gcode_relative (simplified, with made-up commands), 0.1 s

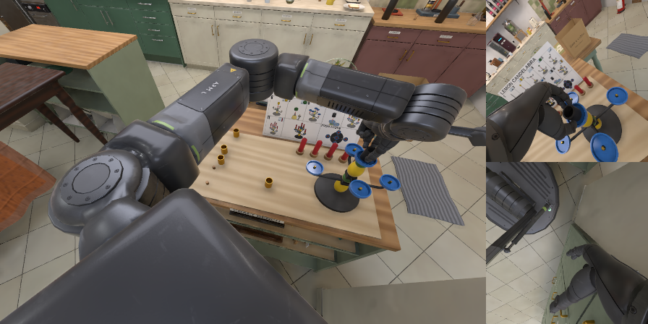R 38 -296 734, -86 -17 -48, 50 -9 -86, 96, tips 15 -12 123, 24 105 124, 6 106 125, -10 40 66, -21 39 60. L 513 21 1076, 0 -1 -100, -94 -33 0, 34, tips 15 -22 124, 24 -71 126, 6 -71 125, -10 -41 62, -21 -40 55. Base. Head 44 53. Camera 44 51 1453, 43 42 -80, 69 -72 0

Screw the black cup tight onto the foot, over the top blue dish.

T2 G91 G1 X0.7 Y-0.9 Z0.9 A-0.1 B-0.2 C1.3 S26.0
T2 M100 (index) 0.0 1.0 0.0
